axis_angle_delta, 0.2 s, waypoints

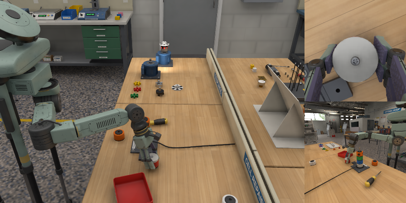R 767 -228 33, 31 -13 -94, -39 -92 0, 55. Base. Camera 838 -1132 848, -7 87 -49, 100 7 -2

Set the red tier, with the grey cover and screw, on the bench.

position: -0.1 0.0 -0.7; gripper: 4.9
base: 0.0 0.0 0.0
